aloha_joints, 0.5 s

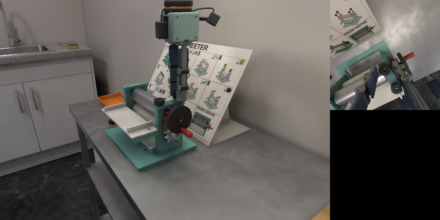R joints 33 39 54 103 -37 57 -130, 509 62 985, 0 0 -100, -24 -97 0, 36. Torso joints 387. Base. Camera 186 -389 1171, 49 78 -40, 84 -54 -2
[0.570, 0.677, 0.948, 1.806, -0.649, 1.004, -2.261, 0.26, 0.387, 0.000, 0.000, 0.000]

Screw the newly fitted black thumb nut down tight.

[0.523, 0.641, 0.872, 1.804, -0.586, 0.976, -1.988, 0.00, 0.387, 0.000, 0.000, 0.000]
